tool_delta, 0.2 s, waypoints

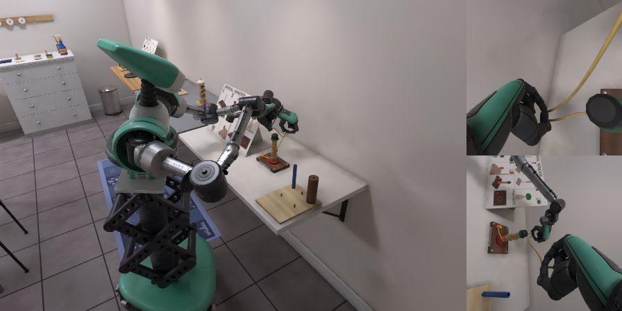R 134 542 1097, 50 86 11, 7 -16 98, 0, tips 18 40 107, 19 53 109, 7 45 63, -10 43 56, -22 42 51. L 256 704 1357, 11 97 20, -95 4 31, 0, tips 17 -39 107, 19 -52 108, 6 -45 63, -10 -43 56, -22 -42 51. Base. Camera 840, -2 52 86, 100 4 0

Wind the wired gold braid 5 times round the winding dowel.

R491518485500496501500t500511492i503488492m500500500r500500500l501499501 L493550499503497502500t501491495i501508494m500500500r500500500l501500501
